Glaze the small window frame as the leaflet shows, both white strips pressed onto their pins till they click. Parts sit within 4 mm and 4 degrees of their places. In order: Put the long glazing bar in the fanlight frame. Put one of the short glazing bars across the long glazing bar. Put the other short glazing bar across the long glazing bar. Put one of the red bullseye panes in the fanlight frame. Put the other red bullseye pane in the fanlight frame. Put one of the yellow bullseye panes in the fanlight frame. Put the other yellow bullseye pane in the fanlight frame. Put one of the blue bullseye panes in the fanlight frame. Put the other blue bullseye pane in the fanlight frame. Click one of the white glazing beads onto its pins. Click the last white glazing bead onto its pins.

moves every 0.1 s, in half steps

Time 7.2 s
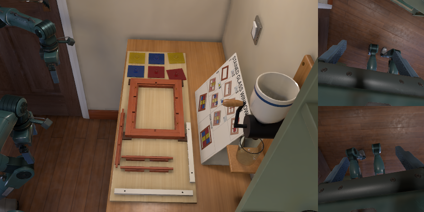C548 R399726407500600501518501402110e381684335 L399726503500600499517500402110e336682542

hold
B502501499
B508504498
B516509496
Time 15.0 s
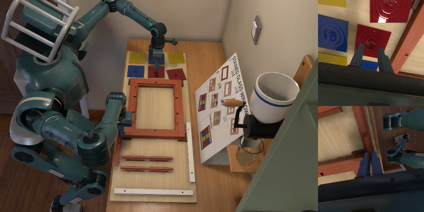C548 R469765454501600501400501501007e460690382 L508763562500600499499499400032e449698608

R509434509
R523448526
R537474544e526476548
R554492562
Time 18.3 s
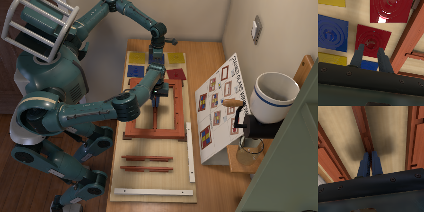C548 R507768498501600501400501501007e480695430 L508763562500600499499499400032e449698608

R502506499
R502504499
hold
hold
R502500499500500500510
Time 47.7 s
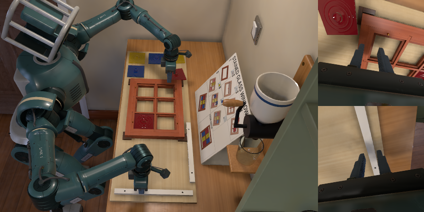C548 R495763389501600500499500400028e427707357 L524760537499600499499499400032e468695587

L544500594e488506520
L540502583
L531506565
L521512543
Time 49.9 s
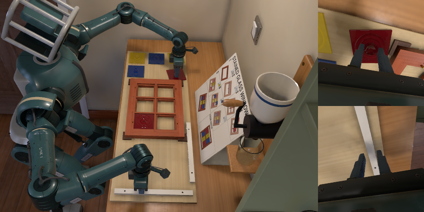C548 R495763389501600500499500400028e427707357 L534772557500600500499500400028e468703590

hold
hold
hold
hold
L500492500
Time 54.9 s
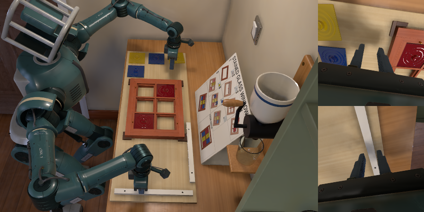C548 R494763389501600500499500400028e427707357 L528760561500600499489499401031e462697596

L523500606503488501500
L523500606502488499500e490506515
L523500606500490500500e493504508
L522500591500492500500
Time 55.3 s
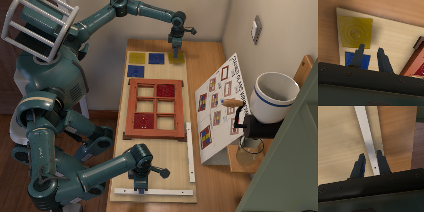C548 R494763389501600500499500400028e427707357 L533760584499600499497499400031e460699599

L517506573
L512512548502498499500
L506518524502498499500
L502518508
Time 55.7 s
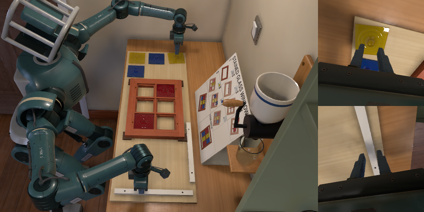C548 R495763389501600500499500400028e427707357 L535762592499600500499500400031e460702599

L501512502
hold
hold
L499500498
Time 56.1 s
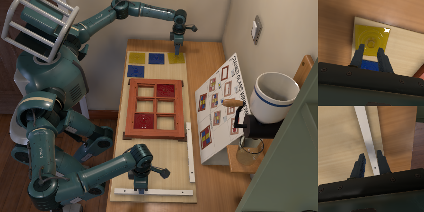C548 R495763389501600500499500400028e427707357 L535764593500600500499500400031e461702599

hold
hold
L502514499
L504528500
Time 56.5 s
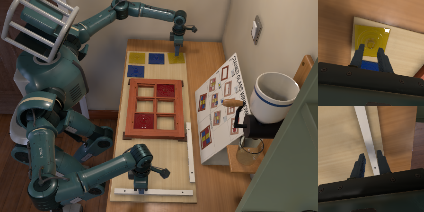C548 R494763389501600500499500400028e427707357 L535766592499600500499500400031e461703599

L504534500
L502530499
L499522498
L500514500
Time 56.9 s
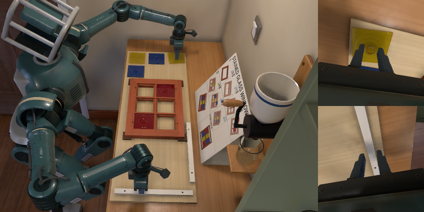C548 R495763389501600500499500400028e427707357 L535771592500600500499500400031e461705599

hold
L500502500
hold
hold
L500500500500500500469
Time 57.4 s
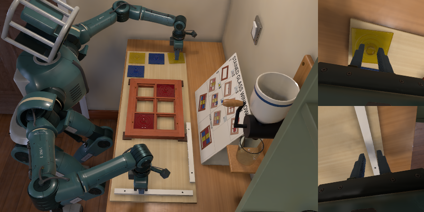C548 R495763389501600500499500400028e427707357 L535772592500600500499500400031e461706599

hold
hold
hold
L500498500
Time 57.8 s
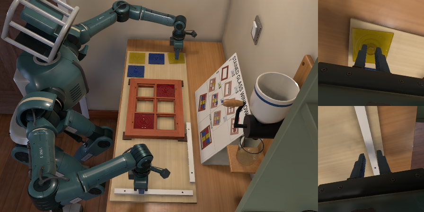C548 R495763389501600500499500400028e427707357 L535772592500600500499500400020e461706599

L500484500
L500464500e497480499
L497442495e493468499
L497432486
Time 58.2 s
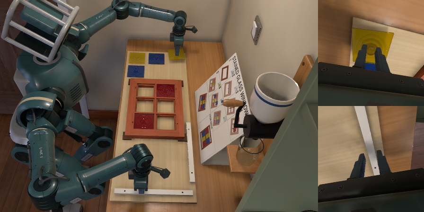C548 R495763389501600500499500400028e427707357 L535763592500600500499500400020e461702599

L494446464
L491470441500502500500
L487490416
L484496402500502500500
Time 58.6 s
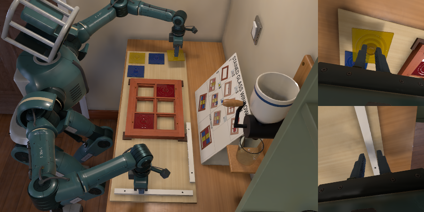C548 R495763389501600500499500400028e427707357 L533757578500600500498500400020e460699598

L482500391500504500500e513484482
L482500391e516482475
L483500393498504501500e521486471
L481500394498504501500
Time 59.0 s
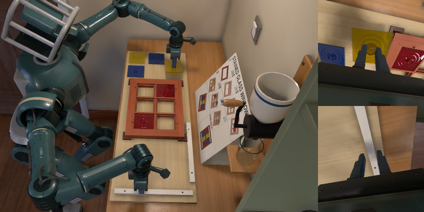C548 R495763389501600500499500400028e427707357 L529757555500600500495500400020e464696593

L481500394500506500500
L482498391500506500500
L483498393e530488450
L481498392498504501500e530486443
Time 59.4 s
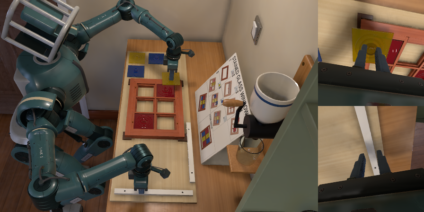C548 R495763389501600500499500400028e427707357 L526757535499600500492500400020e470694584

L481500394500506500500e528490442
L483500393e528496437
L484500395498502501500e526496434
L483500400498502501500e521496434
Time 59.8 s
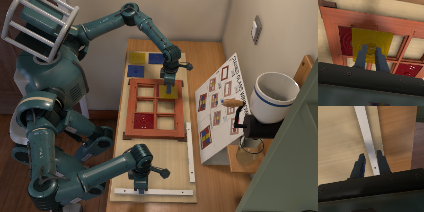C548 R495763389501600500499500400028e427707357 L521757509499600500489500401020e476692570

L486508415e518502440
L488518436e514508454
L494522464
L500522487
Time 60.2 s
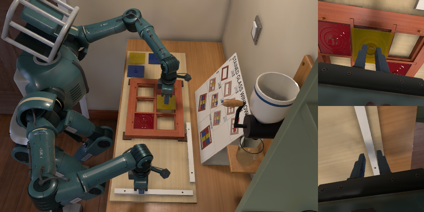C548 R495763389501600500499500400028e427707357 L519761498499600500489500401020e479693560

L501516497
L500510500500502500500
hold
hold
hold
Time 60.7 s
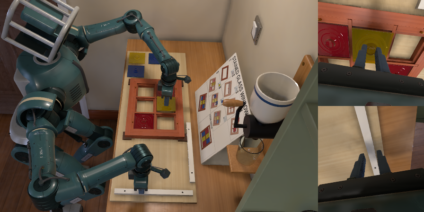C548 R495763389501600500499500400028e427707357 L519763498499600500488500401020e479695560

L500506500
L500512500
L500514500
L500510500
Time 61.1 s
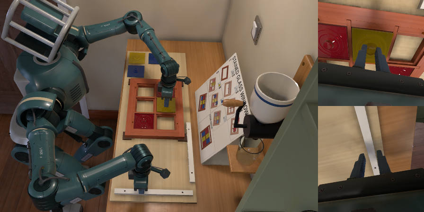C548 R495763389501600500499500400028e427707357 L519765498499600500488500401020e480696560

L496506505
L492506507
L496508505
L502510499500500500500
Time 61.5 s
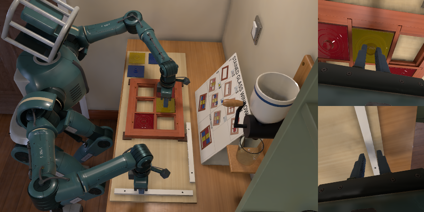C548 R495763389501600500499500400028e427707357 L519767499499600500489500401020e480696561

L501508497
hold
hold
L500502500500500500511
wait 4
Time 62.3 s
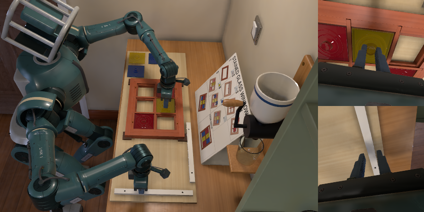C548 R494763389501600500499500400028e427707357 L519768498499600500488500401025e480697560

hold
hold
hold
L501490502
L498474505
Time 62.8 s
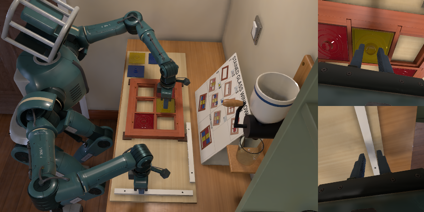C548 R495763389501600500499500400028e427707357 L519767498499600500488500401031e480697561

L493462520
L482462542e481472544
L471472568500498500500e471472568
L462486589e462484589
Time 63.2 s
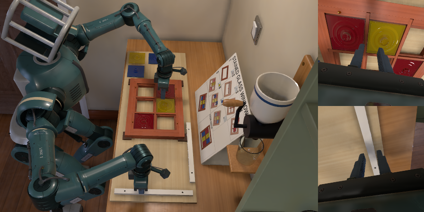C548 R495763389501600500499500400028e427707357 L514760509500600500489499401031e476692570

L458498600500498500500e455496597
L456502603500496500500e448500596
L457502605501496502500e440502591
L457500605501496502500
